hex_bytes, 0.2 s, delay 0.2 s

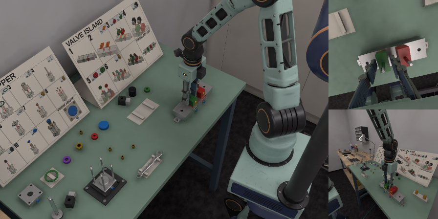R 103 1048 997, 0 100 0, 59 0 80, 40. Base. Camera 1115, 0 75 66, 100 0 0

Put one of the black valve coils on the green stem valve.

8008007D2800800800BA3800800800
